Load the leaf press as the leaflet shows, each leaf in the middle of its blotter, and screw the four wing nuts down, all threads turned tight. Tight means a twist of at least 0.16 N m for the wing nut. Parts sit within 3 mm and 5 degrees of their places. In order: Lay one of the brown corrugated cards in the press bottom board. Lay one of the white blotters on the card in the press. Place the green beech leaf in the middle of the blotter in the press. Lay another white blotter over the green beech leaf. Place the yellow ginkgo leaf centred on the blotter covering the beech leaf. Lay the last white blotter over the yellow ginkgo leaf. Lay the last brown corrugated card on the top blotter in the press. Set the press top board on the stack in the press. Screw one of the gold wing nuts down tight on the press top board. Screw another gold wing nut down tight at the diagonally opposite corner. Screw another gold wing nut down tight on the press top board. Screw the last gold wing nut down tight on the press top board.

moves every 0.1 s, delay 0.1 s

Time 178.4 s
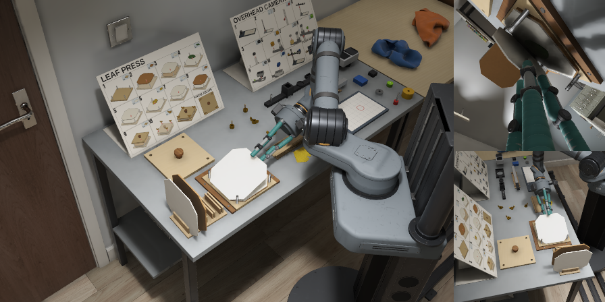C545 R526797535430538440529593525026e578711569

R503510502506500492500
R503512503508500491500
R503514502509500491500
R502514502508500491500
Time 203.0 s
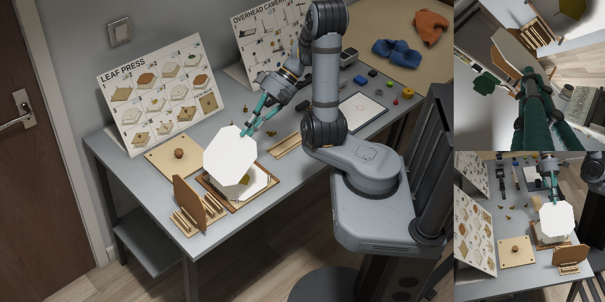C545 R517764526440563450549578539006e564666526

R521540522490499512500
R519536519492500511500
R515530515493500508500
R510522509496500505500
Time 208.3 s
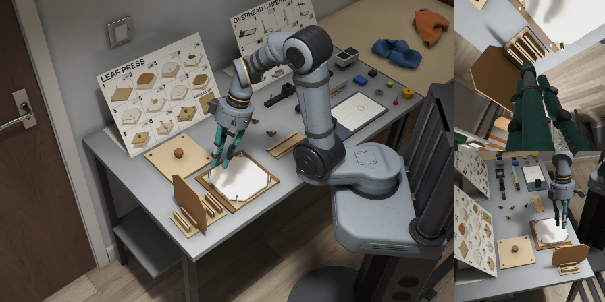C545 R493769501479596482575528561026e546663483

R468483467510501489500
R468490468509501490500
R473498474507501492500
R480502482505501494500
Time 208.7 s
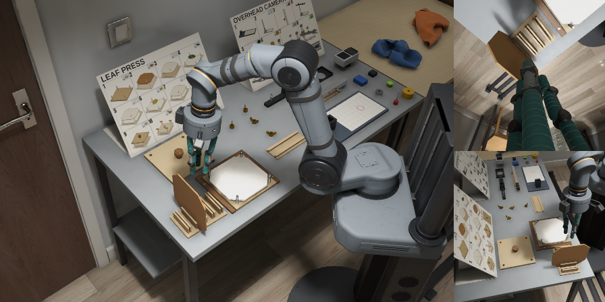C545 R479762487495600496578506563026e534667474

R490502491503501497500
hold
hold
hold
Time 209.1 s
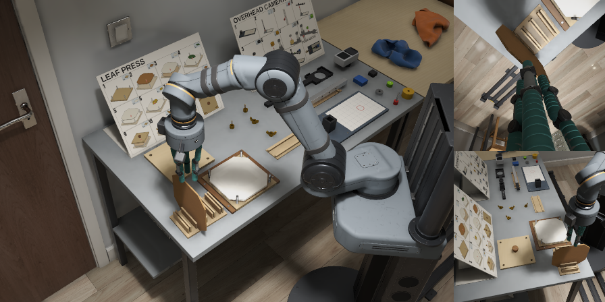C545 R475763483500600500578500562026e530669472

hold
hold
R500509500
R500517500499500500500
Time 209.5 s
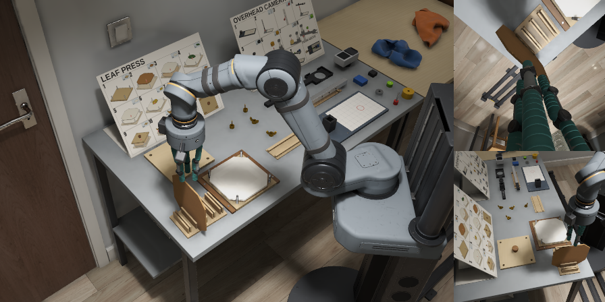C545 R475763484500600500578501562026e530669473

R500519500
R500516501
R501514500
R500512499
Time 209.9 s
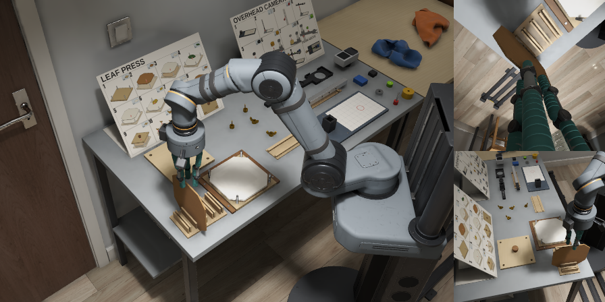C545 R475770484500600499578501562026e528670473

R500508499
hold
hold
R500500500500499500474
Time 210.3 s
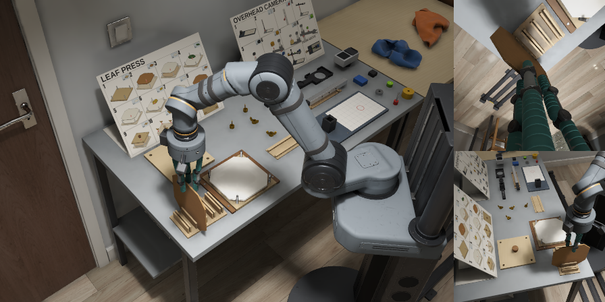C545 R475774483500600499579501562026e526671473

hold
R499500500500500500500
hold
hold
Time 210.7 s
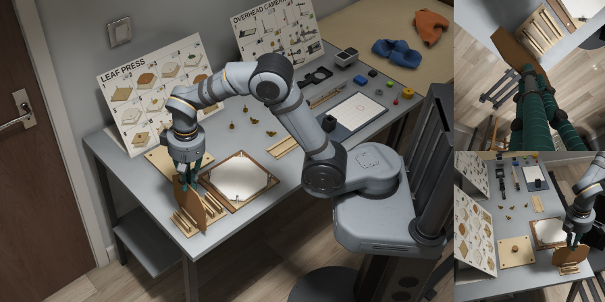C545 R475774483500600499578501562010e526671473

hold
R500500500
hold
hold
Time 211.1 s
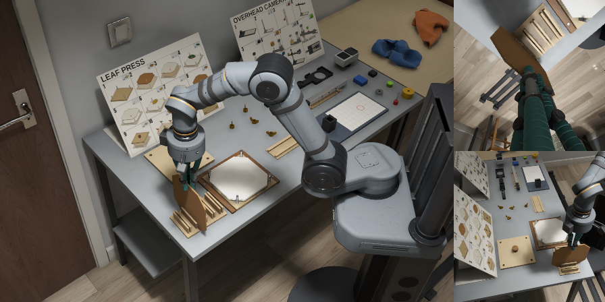C545 R475774483500600499578501562009e526671473

hold
R500489500
R501478501
R507472507498500503500
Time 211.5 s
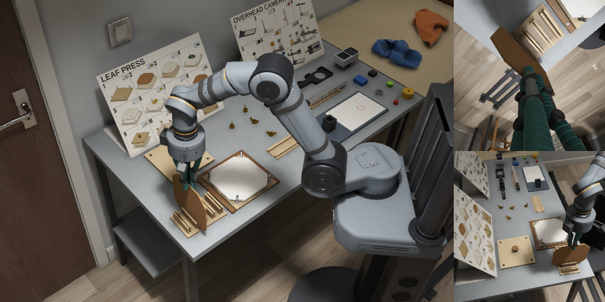C545 R475772484500600499578501562008e527671473

R515474514495500506500
R525484524491500509500
R531497530489500512500
R533504533488499513500
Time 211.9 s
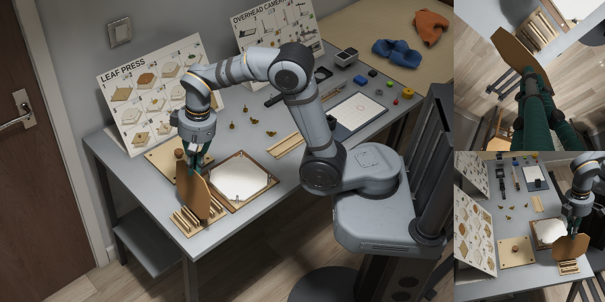C545 R481762489491599492577512562008e539665476

R533506533488499513500
R532509532487499513500
R532511532487499514500
R531511531488499514500
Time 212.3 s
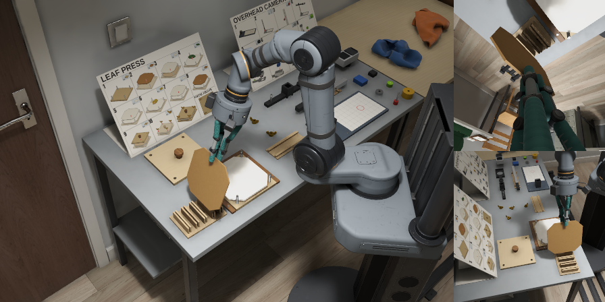C545 R495764503470592475572539558008e552661488

R530512531489499514500
R529514530489499514500e507514567
R528515530488499514500e511522574
R527517529488499514500
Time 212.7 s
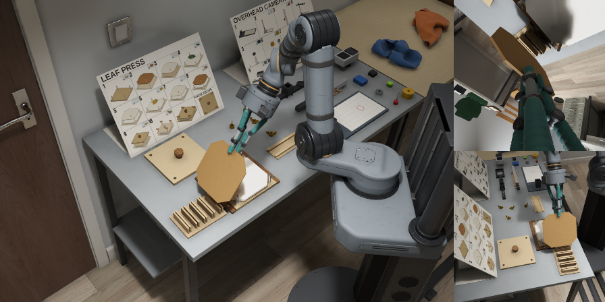C545 R510770518449575458559566547008e558667522

R527518528489499514500
R526519527489499514500
R524519526489499513500
R520518522490499512500
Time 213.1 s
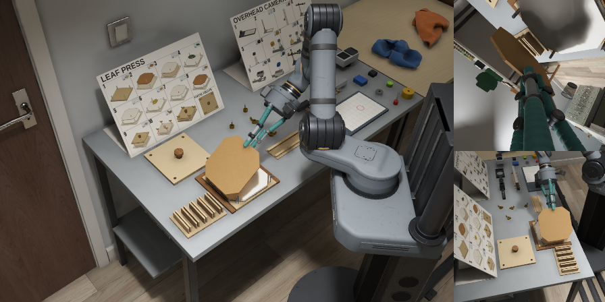C545 R521777529437556447544583536008e567680547

R516516517492500510500
R511512511495500507500
R506507507497500504500
R502503503
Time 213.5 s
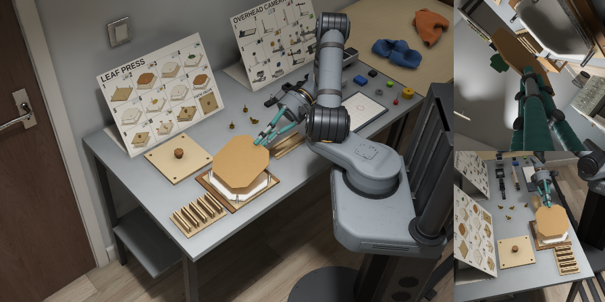C545 R528784537430539440529592525008e579698566

hold
hold
R499508499
R497516498
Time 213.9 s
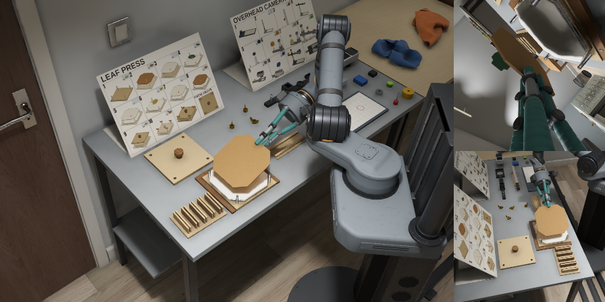C545 R528785537429537440528593524008e580699568

R496520497
R496519497500501500500
R497515498
R499509499
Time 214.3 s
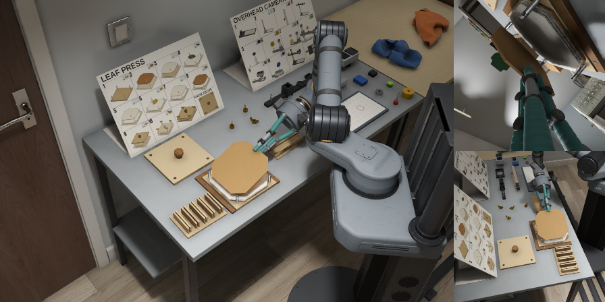C545 R527793536429536440528593523008e579708571

R499506499
R499505499500500500517
R499503499
hold
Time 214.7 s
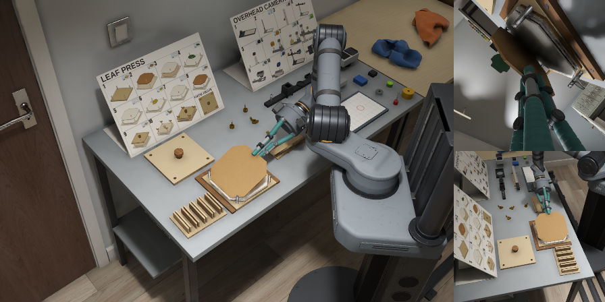C545 R526796536429537440528593523010e579710572

hold
hold
R500500500
R500501500501500499500
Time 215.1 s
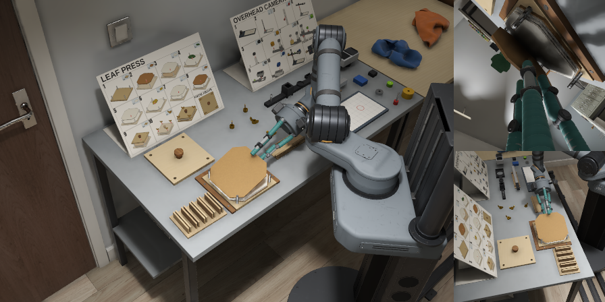C545 R526796535429537440528593523026e579710572

R501503501502500497500
R502505502504500495500
R502509502506500493500
R503513502508500491500
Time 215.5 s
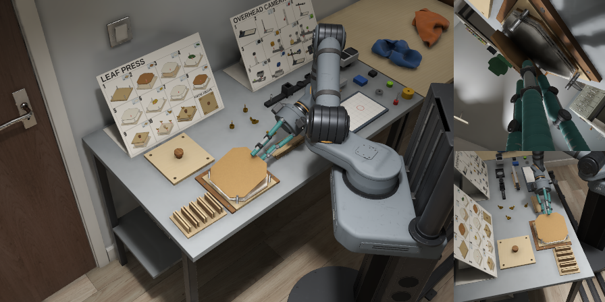C545 R527798536431543442533590527026e577706569

R503514502508500490500
R502513502508500491500
R501511501506500493500
R501508501504500495500
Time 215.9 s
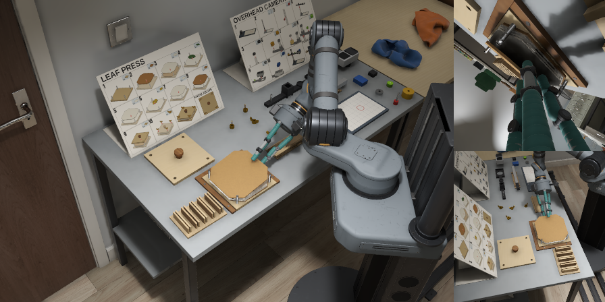C545 R528803537437556447543583536026e574702566

hold
hold
hold
R503500503
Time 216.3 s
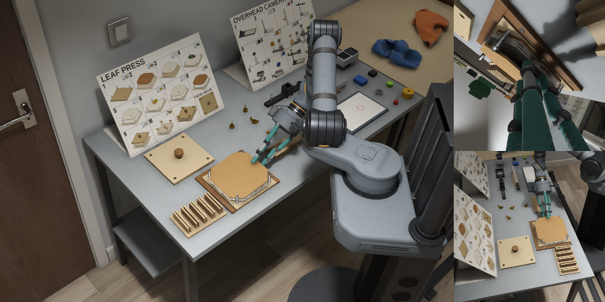C545 R528805537439561449547579539026e573701564

R507500506
R509497507
R507492506501500500524
R503482504502499498500
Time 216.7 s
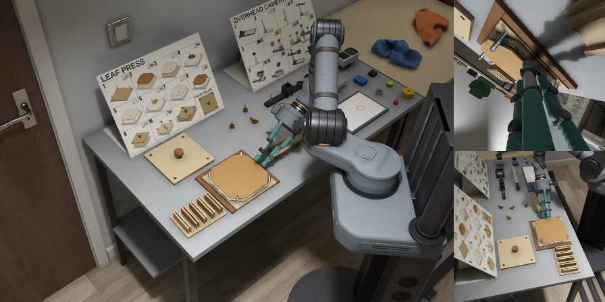C545 R531804539439561449547579539026e575701565

R500475500503500496500
R494479495507500492500
R489487492510500488500
R486491491511500486500
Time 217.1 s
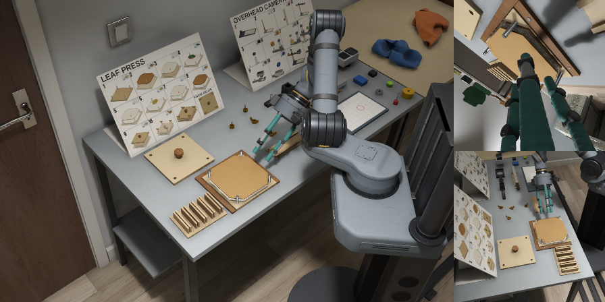C545 R530795539445570454554571545050e571689556

R486492491511500486500
R487491491512500486500
R488491491512500487500
R488491491512499487500
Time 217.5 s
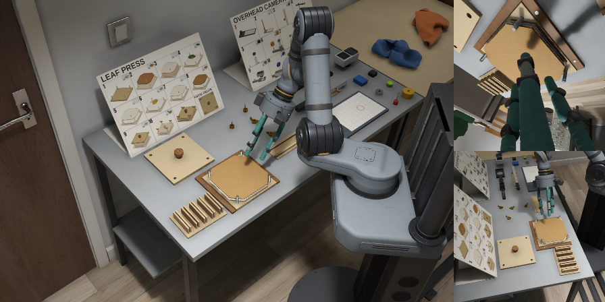C545 R523791535464588470568547556050e556673530

R488491492511500486500
R487492492511500486500
R487494492512500486500
R487497492512501487500
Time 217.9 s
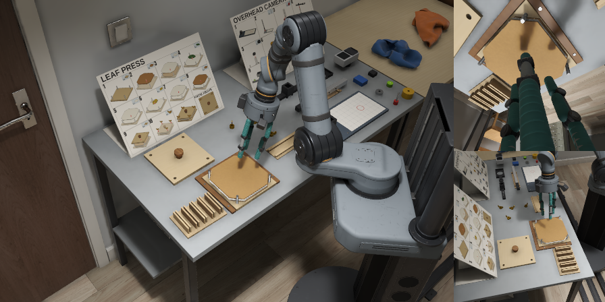C545 R518788531484598486575521563050e547667511

R487500493511501488500
R490502494508501490500
R493502497506501493500
R497501499504500496500
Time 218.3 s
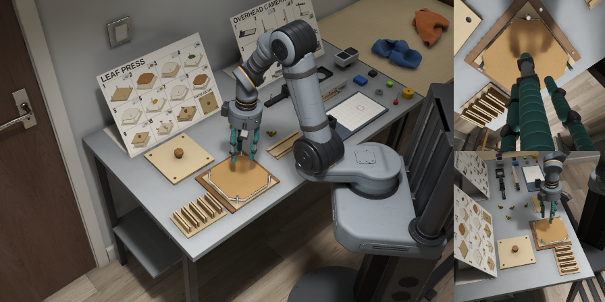C545 R514788528498600498577503564050e541667503

R499501499
hold
hold
hold
R500499500e503501499
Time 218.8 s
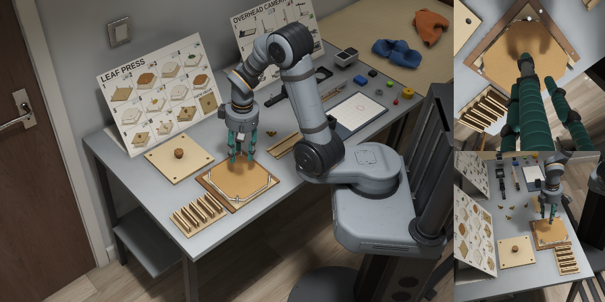C545 R513788528500600500577500564050e539668501

Re505503497
R501499500e507506494
Re508509493
Re509512492
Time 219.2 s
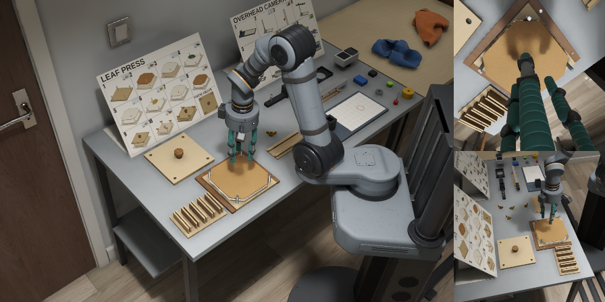C545 R513788528500600500577500564050e541669500

Re509513491
Re509514492
R500500500e508514493
R500501500e507513494
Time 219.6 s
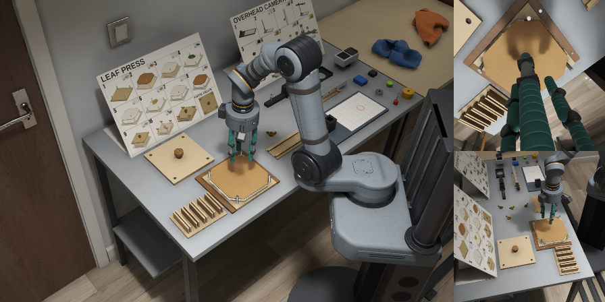C545 R513788528500600500577500564050e545676495

Re505510496
hold
Re501504499
R500501500500501500500
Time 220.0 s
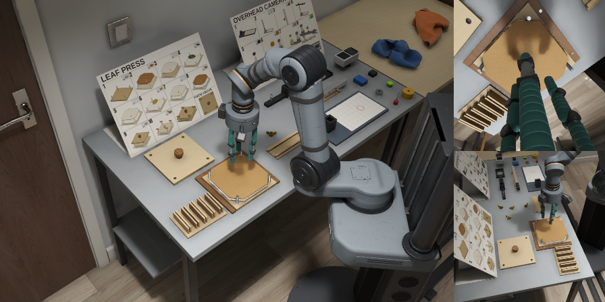C545 R513788528500600500577500564050e547679494

R500501500
hold
hold
R491501504
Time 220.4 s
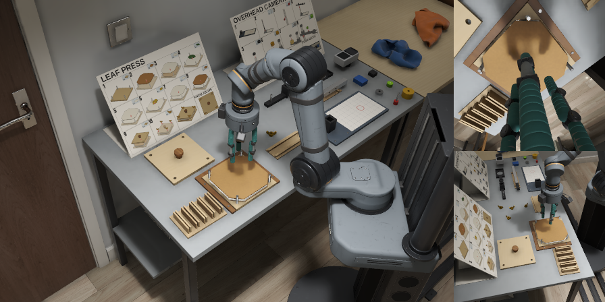C545 R513788528500600500577500564050e547679494

R480502508
R467504513500499500500
R458505516
R452506518
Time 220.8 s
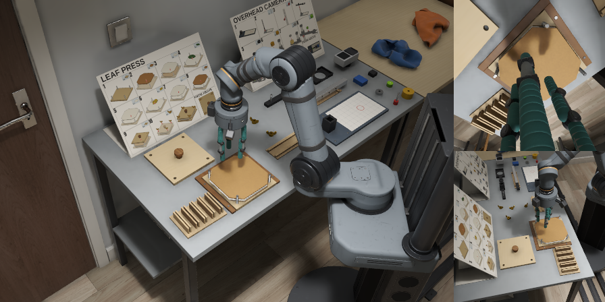C545 R501789533501600500577500564050e538684500

R449506520
R448506521
R448506521500499501500
R449507520
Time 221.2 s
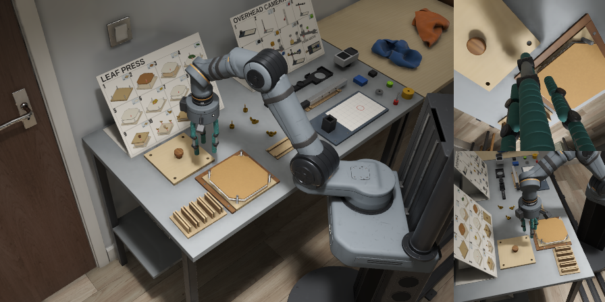C545 R479792542501600499576499565050e523695511

R452509519
R463511515
R474512510
R487508506
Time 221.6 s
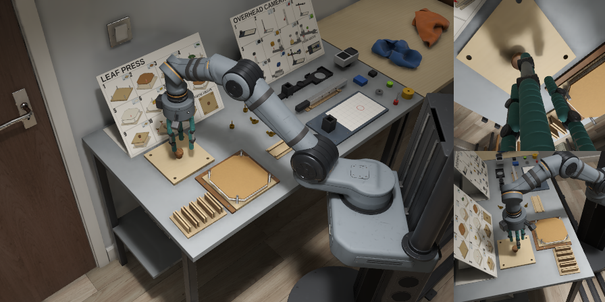C545 R464796548502600499576499565050e513706518

hold
R499499501
hold
hold
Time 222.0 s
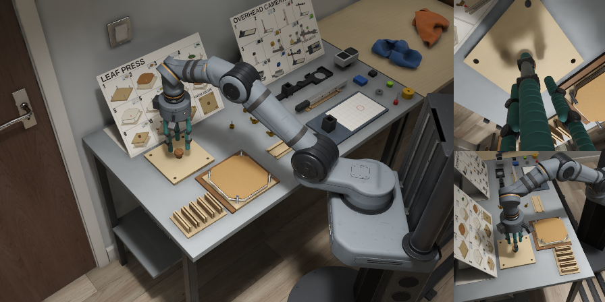C545 R462797549500600500576500565050e511710519

R499508501
R499516501
R499519501
R499518501
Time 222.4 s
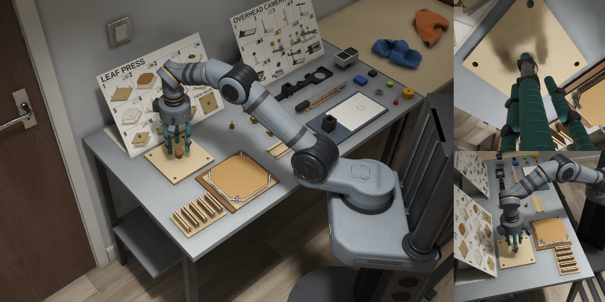C545 R462803549500600499576500565050e510712520

R499516501
R500513500
R500507500
hold
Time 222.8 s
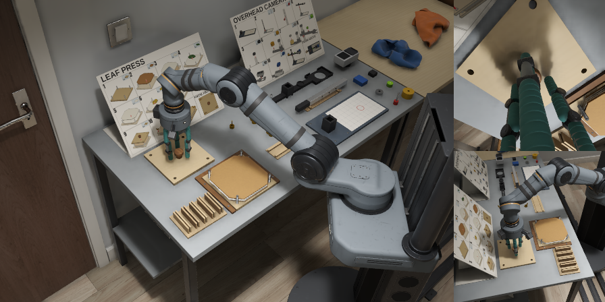C545 R461808549500600499576500565050e509714520

hold
R500500500501500500470
hold
hold
hold
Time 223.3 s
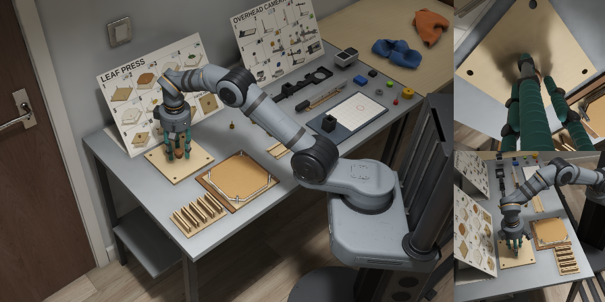C545 R461808549500600500576500565045e509714520

hold
hold
hold
hold
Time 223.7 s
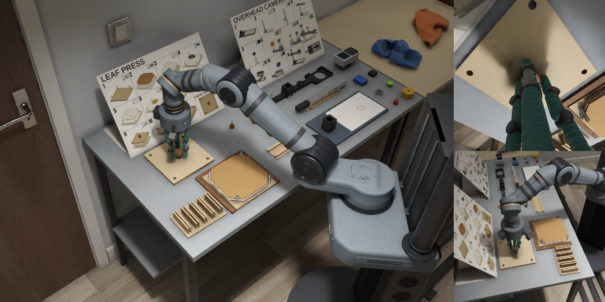C545 R461808549500600500576500565031e509714520

hold
hold
R500490500
R500478500
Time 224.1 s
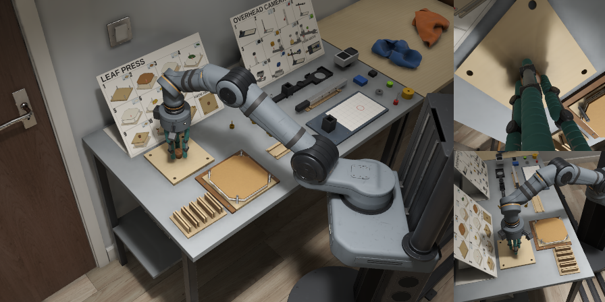C545 R461808549500600500576500565030e509714520

R501464499
R506459496
R521470490
R538487481
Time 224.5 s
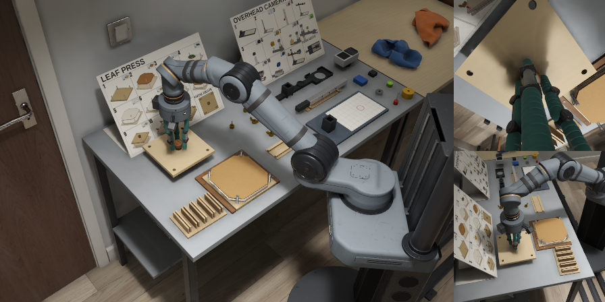C545 R463794548500600501576500565030e514704517

R548497476
R550499475
R549501476
R549501476
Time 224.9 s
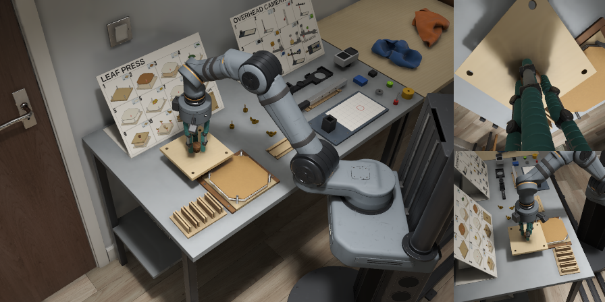C545 R483792539499600501576500565030e528690506

R549501476
R548501476
R542501479499501498500
R535500483
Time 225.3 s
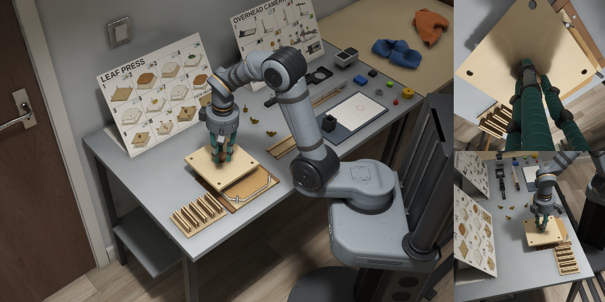C545 R503793528499600501576500565030e541682496

R524500489
R515500493
R507500497
hold
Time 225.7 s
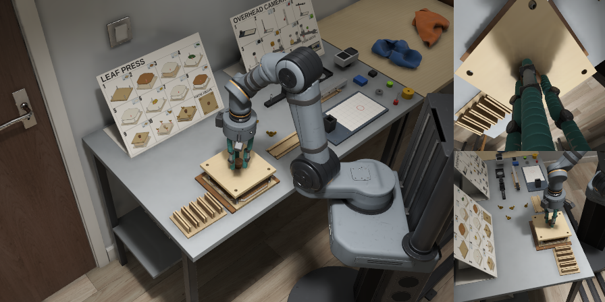C545 R512793524500600500577500564030e545680493

hold
R500499500
R500500500
R500503500501500501500
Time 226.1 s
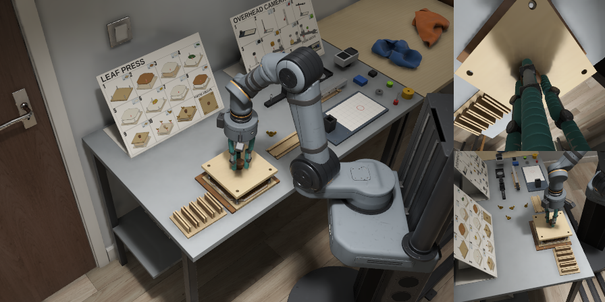C545 R513793524501600500577499564030e545680493

R500507500
R500507499
R500506499
R500504500
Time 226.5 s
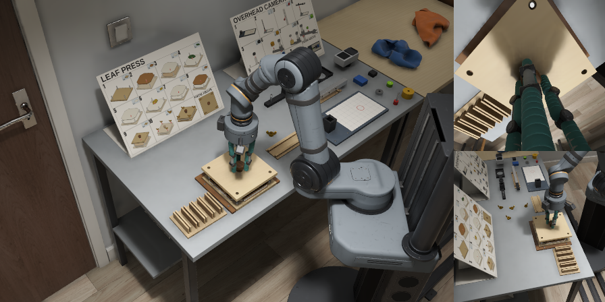C545 R512796523500600501577499564030e544680494

R500504501
hold
hold
hold
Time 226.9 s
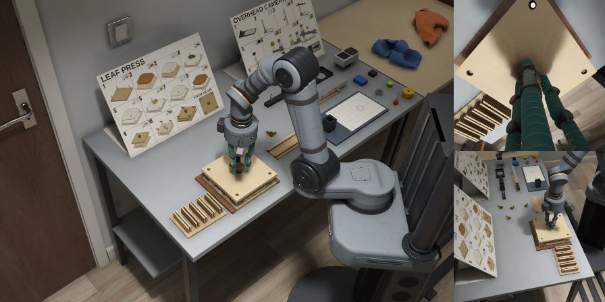C545 R512798524500600501577499564030e543681495

R501504500
R500508500
R500507500
R500504499500500500512
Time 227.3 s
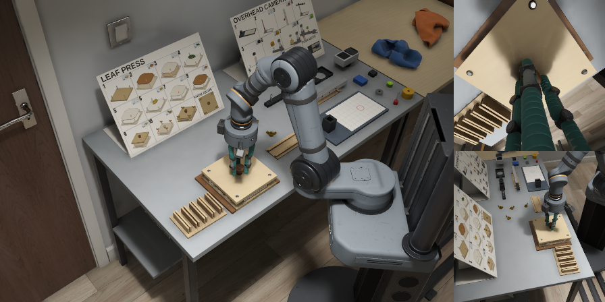C545 R512800524500600501577499564030e542682496

hold
hold
hold
hold
